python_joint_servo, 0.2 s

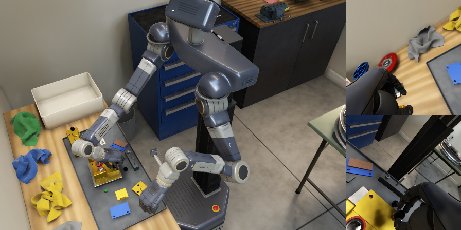R joints -22 61 -24 25 40 -116 -147, 459 25 82, 0 0 -100, -100 -5 0, 19, tips 15 30 124, 24 65 125, 6 64 125, -10 40 66, -21 39 59. L joints 88 39 -72 119 34 -87 15, 425 354 195, 0 0 -100, -98 -17 0, 12, tips 15 -28 124, 15 -66 126, 6 -43 74, -10 -40 66, -22 -39 60. Torso joints 645. Base. Camera 638 915 1272, -34 -62 -71, -88 48 0
right.servo_j([-0.386, 1.065, -0.427, 0.434, 0.706, -2.018, -2.566])
right.gripper.move(0.019)
right.move_thumb(0.015, 0.030, 0.124)
right.move_index(0.024, 0.065, 0.125)
right.move_middle(0.006, 0.064, 0.125)
right.move_ring(-0.010, 0.040, 0.066)
right.move_little(-0.021, 0.039, 0.059)
left.servo_j([1.532, 0.681, -1.250, 2.070, 0.601, -1.525, 0.262])
left.gripper.move(0.012)
left.move_thumb(0.015, -0.028, 0.124)
left.move_index(0.015, -0.066, 0.126)
left.move_middle(0.006, -0.043, 0.074)
left.move_ring(-0.010, -0.040, 0.066)
left.move_little(-0.022, -0.039, 0.060)
torso.move(0.645)
base.move(0.000, 0.000, 0.000)

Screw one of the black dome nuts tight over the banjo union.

right.servo_j([-0.377, 1.057, -0.412, 0.448, 0.711, -2.015, -2.529])
right.gripper.move(0.013)
right.move_thumb(0.015, 0.033, 0.124)
right.move_index(0.024, 0.061, 0.125)
right.move_middle(0.006, 0.061, 0.125)
right.move_ring(-0.010, 0.040, 0.065)
left.gripper.move(0.011)
left.move_thumb(0.015, -0.027, 0.124)
left.move_index(0.015, -0.065, 0.126)
left.move_ring(-0.010, -0.040, 0.067)
left.move_little(-0.021, -0.040, 0.060)
